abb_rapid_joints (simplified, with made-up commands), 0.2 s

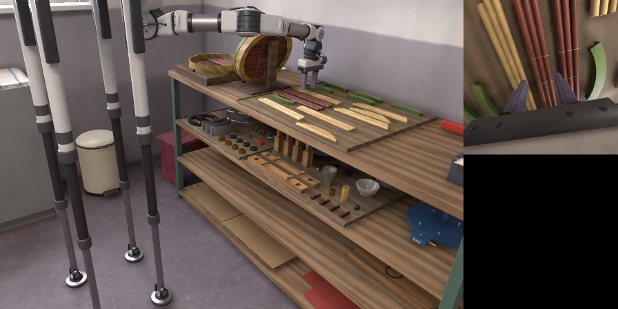R joints 51 94 -106 60 -78 78 97, 850 -243 887, 0 1 -100, -100 0 0, 49. Torso joints 678. Base. Camera -392 -1392 1365, 53 73 -44, 81 -58 2
MoveAbsJ [50.7,94.1,-105.6,60.0,-78.1,78.4,97.4], v10, fine, tool0;
g_MoveTo 48.8;
Set_torso [677.8];
Set_base [0.0,0.0,0.0];

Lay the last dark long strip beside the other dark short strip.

MoveAbsJ [51.2,93.3,-106.2,60.2,-78.7,77.4,97.5], v20, fine, tool0;
